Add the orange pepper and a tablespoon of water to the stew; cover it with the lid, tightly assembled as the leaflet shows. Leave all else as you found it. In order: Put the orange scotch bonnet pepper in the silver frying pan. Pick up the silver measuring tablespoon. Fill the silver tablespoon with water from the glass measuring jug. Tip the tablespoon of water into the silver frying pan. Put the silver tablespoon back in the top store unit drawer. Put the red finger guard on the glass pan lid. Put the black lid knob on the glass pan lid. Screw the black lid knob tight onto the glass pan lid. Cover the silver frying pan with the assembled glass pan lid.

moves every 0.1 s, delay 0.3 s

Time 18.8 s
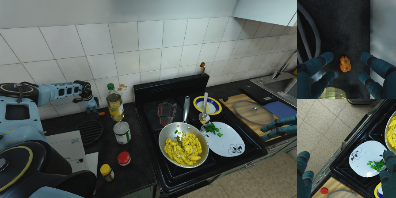C541 R612587298500600500415500553112t519434631i519566631m481566631r481434631e609518222 L410649389497598518480481596040t519528631i519472631m481472631r481528631e407559309 E533541

L503522500
L501518500499498500500
L500514500
hold
hold
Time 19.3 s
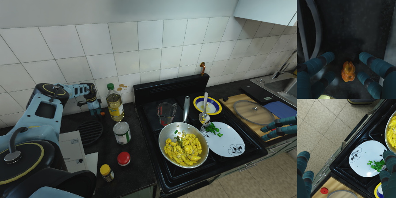C541 R612587298500600500415500553112t519434631i519566631m481566631r481434631e609518222 L412659389498600505468495595038t519527631i519473631m481473631r481527631e420566318 E533541

L500500499
hold
hold
hold
Lt500494500i500507500m500506500r500494500
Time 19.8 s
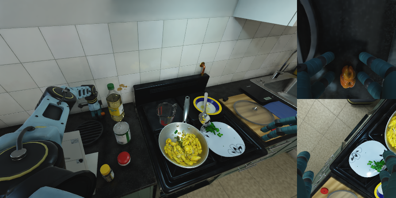C541 R612587298500600500415500553112t519434631i519566631m481566631r481434631e609518222 L411662390498600505468495595038t519527631i519473631m481473631r481527631e424570320 E533541

Lt500497500i500503500m500502500r500498500
Lt500495498i500508498m500508498r500492498
Lt500492497i500513496m500513496r500487496
Lt500491497i500515496m500514496r500486496
Li500511497
Lr500490497
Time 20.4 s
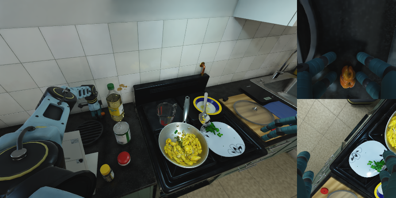C541 R612587298500600500415500553112t519434631i519566631m481566631r481434631e609518222 L411662390498600505468495595030t519523631i519477631m481476631r481523631e424570320 E533541

hold
hold
hold
hold
hold
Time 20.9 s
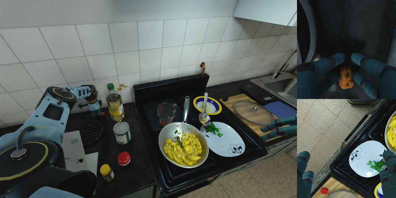C541 R612587298500600500415500553112t519434631i519566631m481566631r481434631e609518222 L411662390498600505468495595008t519515628i519491627m481481630r481518630e424570320 E533541

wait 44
L501498497
hold
hold
hold
hold
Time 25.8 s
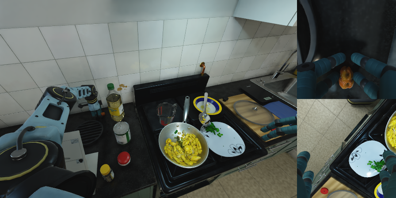C541 R612587298500600500415500553112t519434631i519566631m481566631r481434631e609518222 L411662389498600505468495594007t519515628i519491627m481481630r481518630e424570320 E533541

hold
L501493497
L501486496
L502476490
L504470485
L505470481
L505474482
